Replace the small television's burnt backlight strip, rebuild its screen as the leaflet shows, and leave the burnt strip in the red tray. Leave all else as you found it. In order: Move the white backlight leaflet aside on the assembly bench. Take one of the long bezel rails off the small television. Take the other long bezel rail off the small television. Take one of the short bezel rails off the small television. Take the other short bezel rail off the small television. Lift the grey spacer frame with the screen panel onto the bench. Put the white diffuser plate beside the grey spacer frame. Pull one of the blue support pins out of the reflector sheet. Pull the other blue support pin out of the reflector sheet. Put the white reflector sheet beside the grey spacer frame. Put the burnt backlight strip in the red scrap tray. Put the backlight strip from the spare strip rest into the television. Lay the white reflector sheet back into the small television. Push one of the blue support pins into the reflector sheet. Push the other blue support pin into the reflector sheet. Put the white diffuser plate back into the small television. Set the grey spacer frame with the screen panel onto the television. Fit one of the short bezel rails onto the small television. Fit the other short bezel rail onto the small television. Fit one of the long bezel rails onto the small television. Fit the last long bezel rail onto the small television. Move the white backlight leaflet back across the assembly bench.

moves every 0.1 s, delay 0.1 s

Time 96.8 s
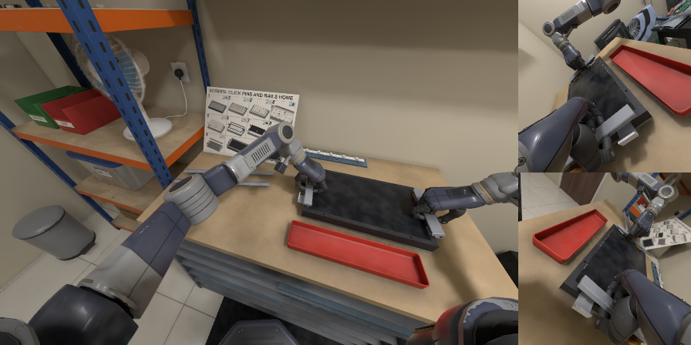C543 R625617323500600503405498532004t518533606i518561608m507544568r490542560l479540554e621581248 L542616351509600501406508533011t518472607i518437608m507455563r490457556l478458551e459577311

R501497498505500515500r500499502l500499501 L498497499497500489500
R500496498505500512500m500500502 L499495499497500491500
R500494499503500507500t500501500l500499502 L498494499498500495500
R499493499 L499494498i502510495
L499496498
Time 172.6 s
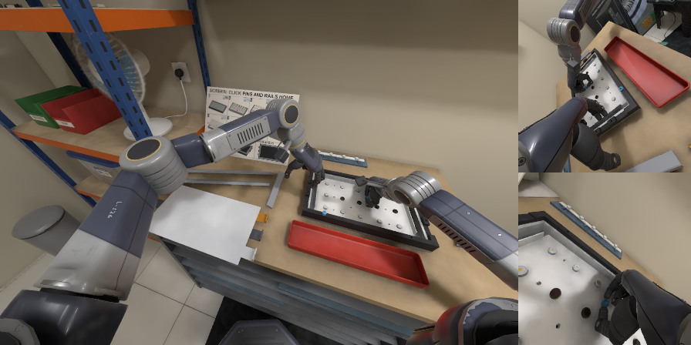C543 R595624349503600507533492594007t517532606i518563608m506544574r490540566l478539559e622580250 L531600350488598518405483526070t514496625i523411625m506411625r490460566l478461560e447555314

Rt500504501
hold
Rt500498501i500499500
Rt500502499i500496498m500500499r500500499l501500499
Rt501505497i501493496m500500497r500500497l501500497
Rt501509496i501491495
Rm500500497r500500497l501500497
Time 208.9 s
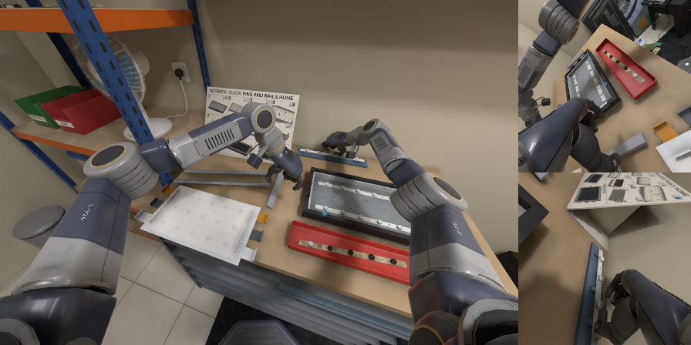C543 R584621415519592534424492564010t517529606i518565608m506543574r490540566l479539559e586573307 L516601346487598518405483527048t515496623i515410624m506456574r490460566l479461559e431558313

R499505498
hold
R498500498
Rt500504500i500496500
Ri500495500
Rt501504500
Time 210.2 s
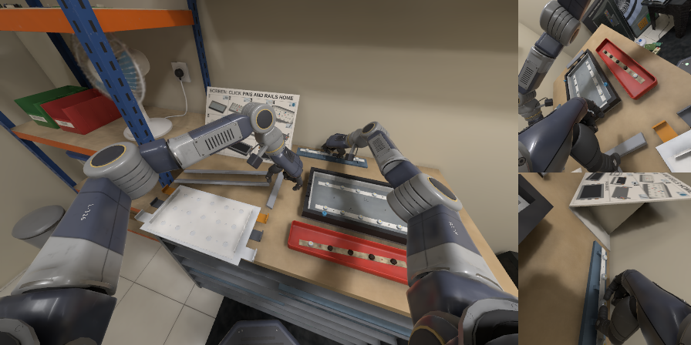C543 R584623416519592535424492564003t517533606i518559607m506543573r490540565l479539559e585574307 L516601346487598518405483527048t515496623i515410624m506456574r490460566l479461559e431558313

Rm500500497r500500497
Rt500503499m500500497l500500498
Rm500500497r500500497l500500498
R499500498t500503498m500500497l500500498
R499499498
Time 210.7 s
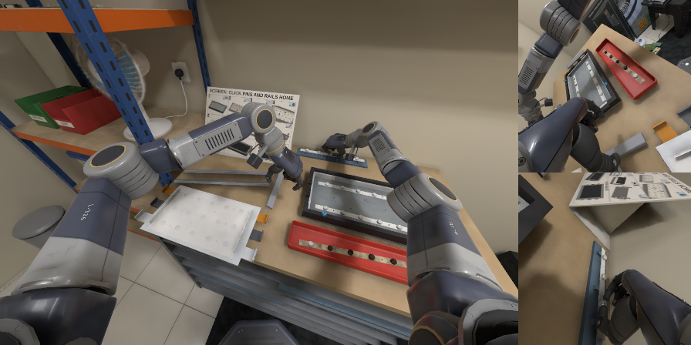C543 R584623416519592535424492564002t518533606i519558607m506544568r491540560l479539555e585574307 L516601346487598518405483527048t515496623i515410624m506456574r490460566l479461559e431558313

R499497498i500497499m500501498r499501498l500501499
R499496498r499501499
R499494498r499502499
R498493498l500501500
R498493498
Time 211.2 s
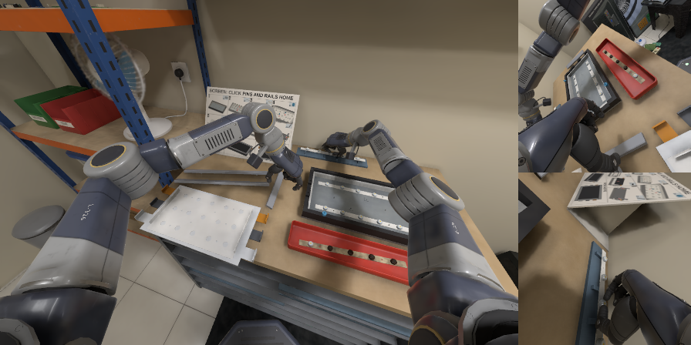C543 R584621416519592534424492564003t518534606i518558608m506545565r490541558l479540553e585574307 L516601346487598518405483527048t515496623i515410624m506456574r490460566l479461559e430558313

R499494497
hold
hold
R498500498l500500499
hold
Rr500501499
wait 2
R499494498
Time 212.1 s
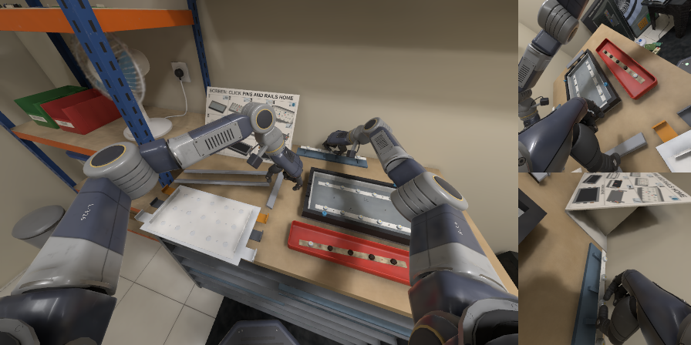C543 R584620415519592535424492564003t518534606i518559608m506545565r490543558l478541552e586573307 L516601346487598518405483527048t515496623i515410624m506456574r490460566l479461559e430558313

R499488497
R499481493
R500477486e521490487
R501479474
R501485463500499501500
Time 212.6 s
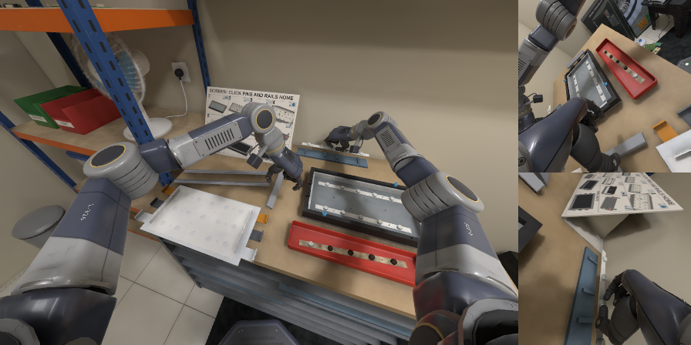C543 R584612413519592535424492564003t518534606i518559608m506545565r490543557l478541552e591570303 L516601346487598518405483527048t515496623i515410624m506456574r490460566l479461559e431558312

R501491454 L499501498
R501494449499499501500e536502458
R501495447e531502458
R501496447499499501500e526502458
R501499448e521504459
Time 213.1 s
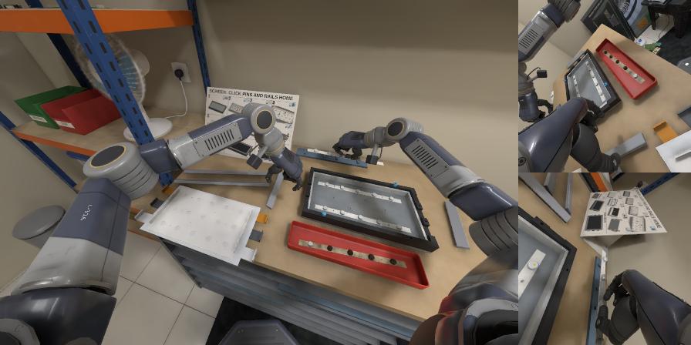C543 R585607389518592535423491563003t518534606i518558608m506545565r490543557l478541552e612571282 L516601346487598518405483527048t515496623i515410624m506456574r490460566l479461559e430558313

R501501448499499501500e518505456
R502503448e514506457
R502505448499499501500e511506455 L499500499
R501507450
R501509453499499501500
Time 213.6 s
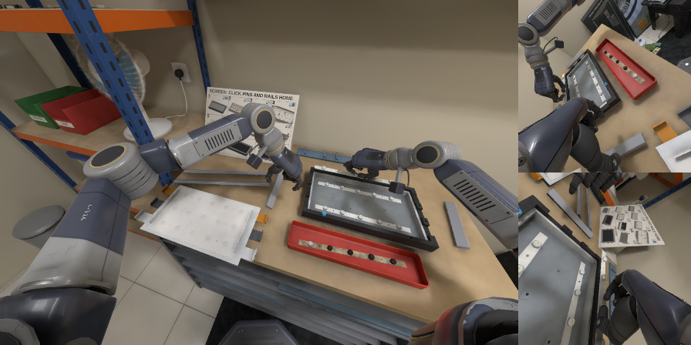C543 R586608361517592535423491562003t518534606i518559608m506545565r490543557l478541552e622574256 L516601346487598518405483527048t515496623i515410624m506456574r490460566l479461559e430558313

R501514463
R501520476499499500500e498511478
R500524488e497511490
R500524496e497511496
R499517499e498507499
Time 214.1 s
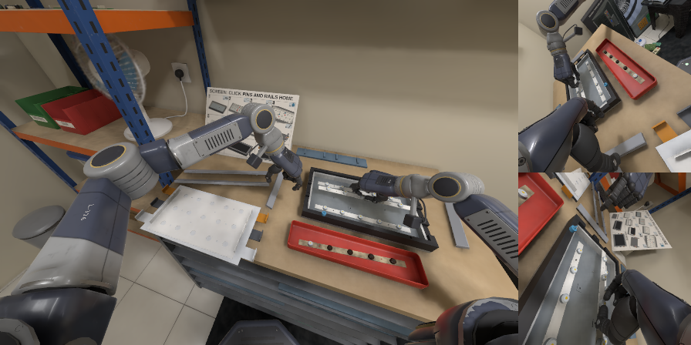C543 R586616345516593534422491562003t518534606i518559608m506545565r490543557l478541552e621582240 L516601346487598518405483527048t515496623i515410624m506456574r490460566l479461559e430558313

R500510499
hold
R499501499
hold
hold
hold
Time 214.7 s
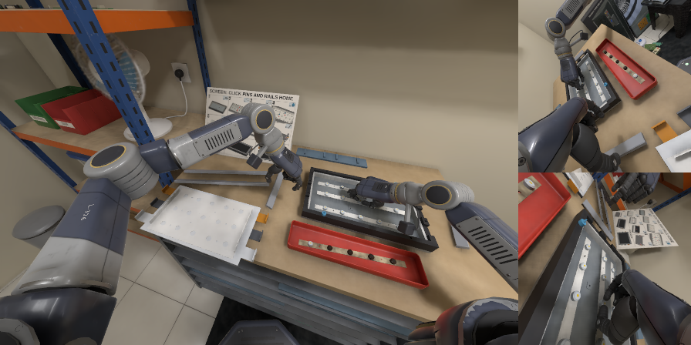C543 R586621345515593534422491562003t518534606i518559608m506545565r490543557l478541552e621584239 L516601346487598518405483527048t515496623i515410624m506456574r490460566l479461559e430558313

hold
hold
R500501500
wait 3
R499501499
R499503499
R499505499
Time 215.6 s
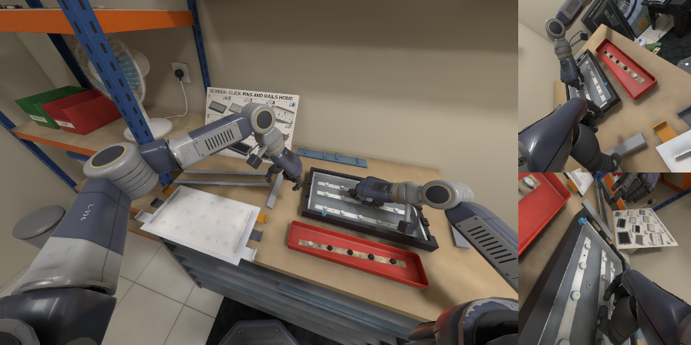C543 R586622345515593534422491562003t518534606i518559608m506545565r490543557l478541552e621584240 L516601346487598518405483527048t515496623i515410624m506456574r490460566l479461559e430558313

R499505499
R499505499
R499504499
hold
hold
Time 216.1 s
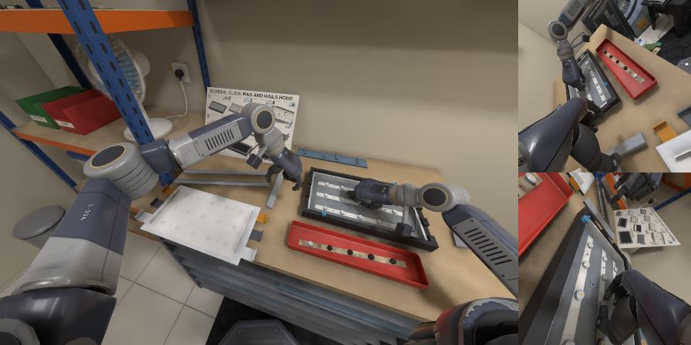C543 R586624345515593534422491562003t518534606i518559608m506545565r490543557l478541552e620586240 L516601346487598518405483527048t515496623i515410624m506456574r490460566l479461559e430558313

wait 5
R499500499
hold
hold
hold
Rt500501499i500497499
Rt500501500i500499500
Rt500499500i500501500
Rt500497500i500503500
Rt500496500i499505500
Rt500496500i499506500m500499503r500500502l500500502
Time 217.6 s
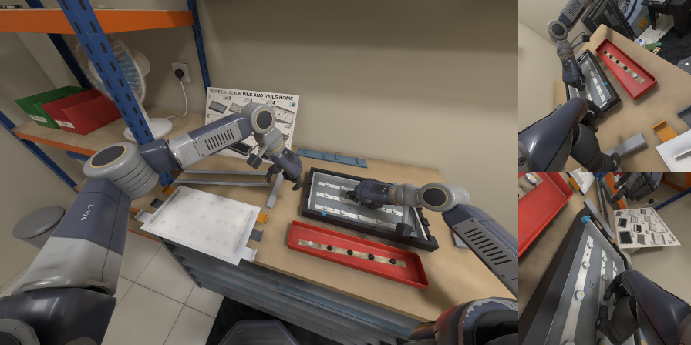C543 R586624345515593534422491562004t518533606i518560608m506545565r490543557l478541552e620586239 L516601346487598518405483527048t515496623i515410624m506456574r490460566l479461559e430558313

Rm500499505l501499504
Ri500502500m500500506r500497504l501499503
R499499499m500500505r500499503l500500502
R499494499m500500504r500500503l500500502
R498486498r500501503 L498501499
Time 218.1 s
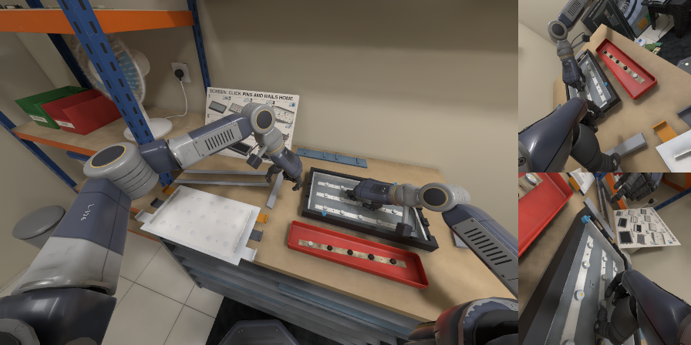C543 R586624345515593534422491562011t518529606i518565608m506544571r490541561l478540556e620586239 L516601346487598518405483527048t515496623i515410624m506456574r490460566l479461559e430558313

R496475497r500500502 L496501499
R490469497499499500500t499493501i499507500r500500502l500500502e506479508 L489501498
R479472497497498500500t498486503i498515502e506476515 L477502497
R468480497496497499500t497484510i498521514r500499501l501500501e505478519 L464503497501500501500
R459488496496496498500t498483515i498516515r500499501e502480526 L454504496
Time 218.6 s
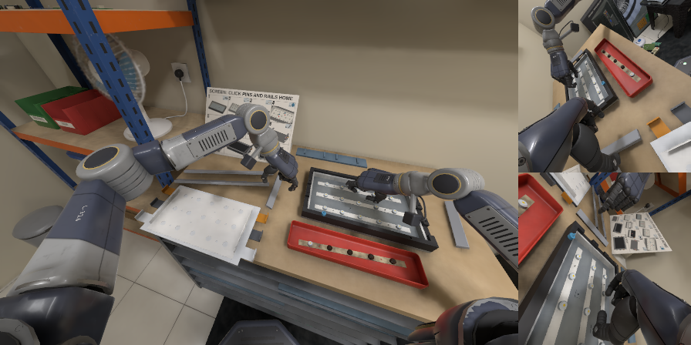C543 R582611344515594532421492561020t517522607i517572609m506544574r490541565l478540559e622578242 L511601346487597518405483527048t515496623i515410624m506456574r490460566l479461559e425559312

R454493495495496498500t499488513l501499501e501481529 L449505495500500501500
R453496493495496498500i500502503e498482532 L447505493
R454497492495496497500e496482534 L447505492500501501500
R454497491495496497500t500499501e493483537 L448505492500501502500
R453498490495496498500e490481539 L448505492500500502500
